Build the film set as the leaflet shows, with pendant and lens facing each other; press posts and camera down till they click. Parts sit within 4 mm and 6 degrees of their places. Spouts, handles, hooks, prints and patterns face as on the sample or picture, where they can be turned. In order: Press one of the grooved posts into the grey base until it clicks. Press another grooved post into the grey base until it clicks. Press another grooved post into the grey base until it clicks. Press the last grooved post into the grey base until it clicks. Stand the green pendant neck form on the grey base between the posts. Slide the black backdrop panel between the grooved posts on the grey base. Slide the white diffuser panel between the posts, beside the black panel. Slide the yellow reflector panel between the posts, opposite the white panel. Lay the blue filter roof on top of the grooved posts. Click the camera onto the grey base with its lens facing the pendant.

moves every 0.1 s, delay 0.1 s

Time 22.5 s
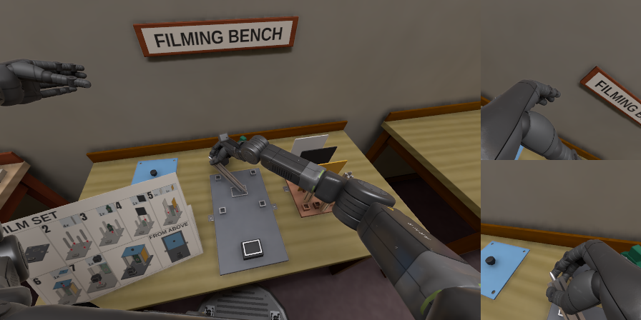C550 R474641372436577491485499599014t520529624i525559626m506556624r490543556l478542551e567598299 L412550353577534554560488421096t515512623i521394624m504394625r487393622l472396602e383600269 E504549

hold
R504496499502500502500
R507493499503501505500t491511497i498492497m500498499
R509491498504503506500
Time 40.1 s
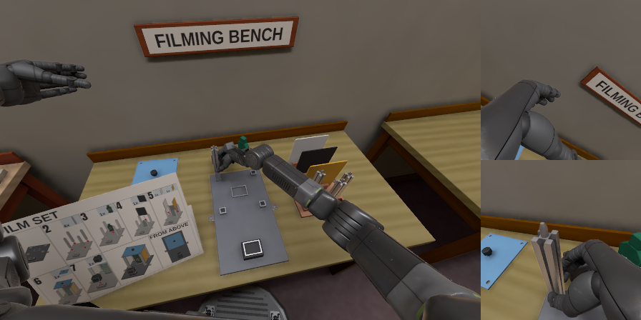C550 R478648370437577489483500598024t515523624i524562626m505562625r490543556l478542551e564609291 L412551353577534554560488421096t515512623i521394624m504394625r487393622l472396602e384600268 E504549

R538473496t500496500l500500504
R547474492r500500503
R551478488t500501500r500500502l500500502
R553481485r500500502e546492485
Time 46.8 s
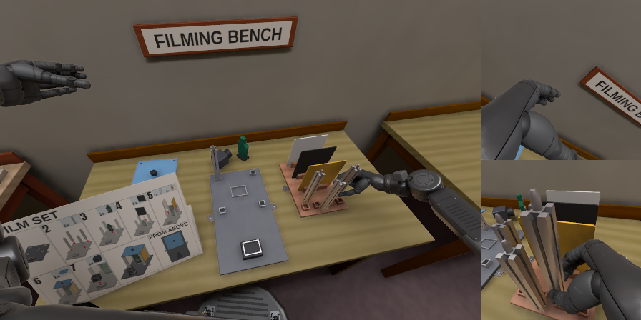C549 R586645340437577488482500598016t514529625i524559626m507560625r490541557l479541551e625595246 L411551353577534554560488421096t515512623i521394624m504394625r487393622l472396602e383601269 E504549

R500487500500501500500
R500474501500502500500
R502458503500505500500
R503448505500507500500e515470496
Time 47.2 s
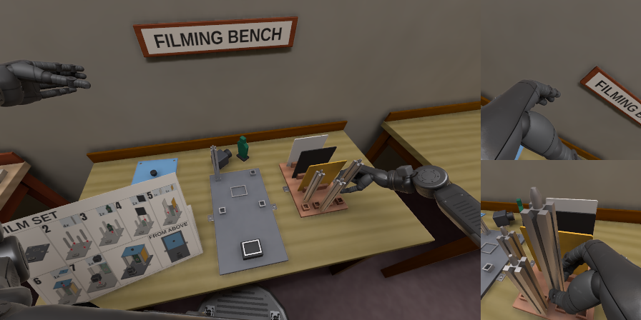C549 R586635340436576490485500599016t515529624i524559626m507560625r490542556l478542551e627590244 L411551353577534554560488421096t515512623i521394624m504394625r487393622l472396602e383601269 E504549

R504443511500508500500
R505447517500510500500
R506452527500514500500
R505460535500517500500
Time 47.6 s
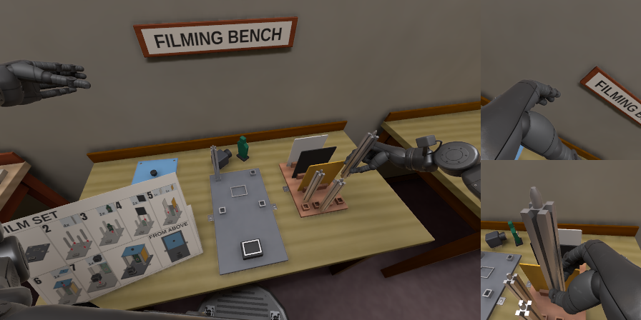C549 R588616346436577499498500600016t515529624i524559626m507560625r490542556l478542551e631582245 L411551353577534554560488421096t515512623i521394624m504394625r487393622l472396602e383601269 E504549

R500474540499518500500
R495486542499519500500
R485495539499520500500
R474500534500520500500
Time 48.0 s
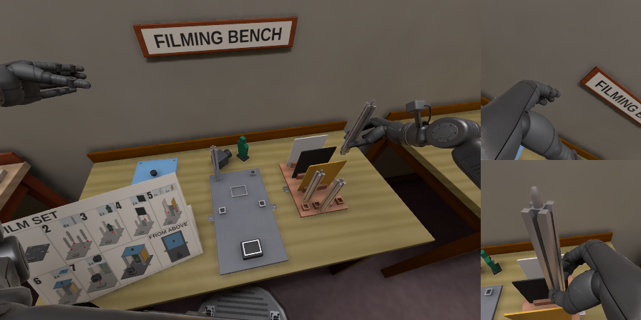C549 R588606363438577514524501597016t515529624i524559626m507560625r490542556l478542551e629581255 L411551353577534554560488421096t515512623i521394624m504394625r487393622l472396602e383601269 E504549

R460502526500520500500
R450502518500520500500
R443501510500519500500
R442501505500517500500
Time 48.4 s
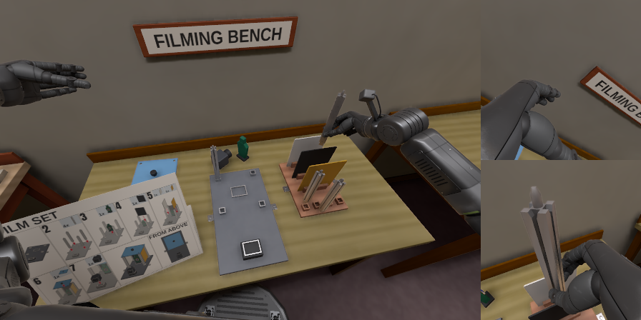C550 R568607375445577532553502585016t515529624i524559626m507560625r490542556l478542551e618589270 L411551353577534554560488421096t515512623i521394624m504394625r487393622l472396602e383601268 E504549

R441503501500516500500
R442505499500516500500
R442508497500517500500e453520530
R444511496500517500500e449517527
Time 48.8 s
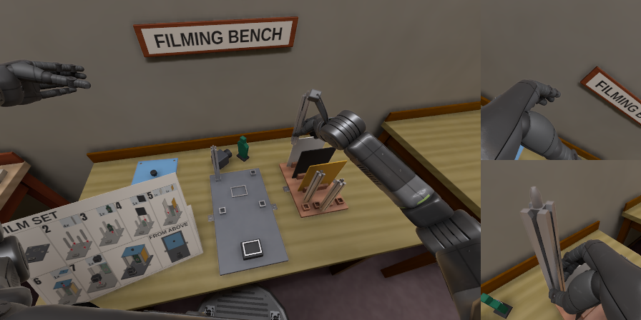C550 R544610375454577544571502570016t515529624i524559626m507560625r490542556l478542551e600599283 L411551353577534554560488421096t515512623i521394624m504394625r487393622l472396602e383601268 E504549

R447518496500517501500e445518522
R451526496500518501500e443518517
R457535497500519500500e443518511
R465539498500519500500e446516505
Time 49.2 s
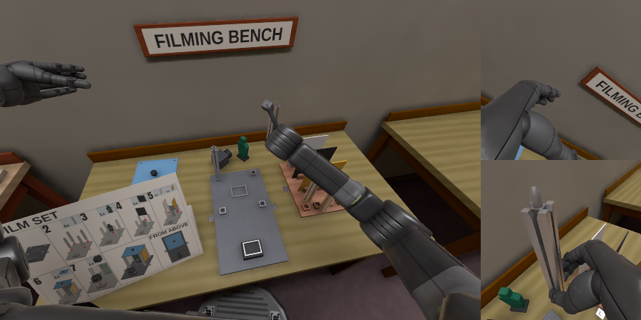C550 R524620375467577554587503549016t515529624i524559626m507560625r490542556l478542551e578606290 L411551353577534554560488421096t515512623i521394624m504394625r487393622l472396602e384601268 E504549

R474547499500520501500e450515500
R482550500500520501500e454512497
R488549500500518501500e459509496
R493542500500515500500e466505496
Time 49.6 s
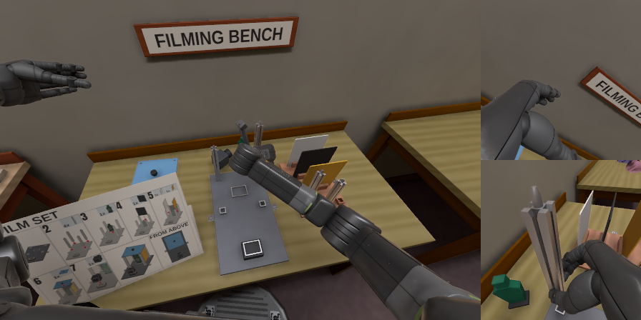C550 R515641376482577561597504523016t515529624i524559626m507560625r490542556l478542551e558612289 L412551353577534554560488421096t515512623i521394624m504394625r487393622l472396602e384600268 E504549

R498531500500509500500e479501499
R501518499500504500500e491499501
R502507499e498498501
hold
